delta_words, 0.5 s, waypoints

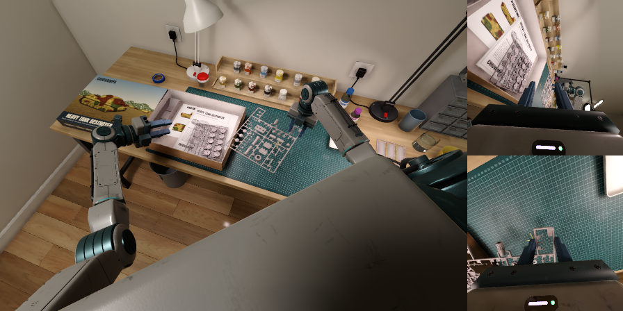R 262 730 578, -7 100 -2, 82 5 -57, 39. L -247 638 525, 78 34 53, 33 -94 12, 40. Camera 828, 0 85 53, 100 0 0

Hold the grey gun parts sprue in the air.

R left 108 up 35 near 43 tipnear 2 cw 17 tipleft 4 close 10 L right 42 down 5 away 14 tipaway 6 tipright 10
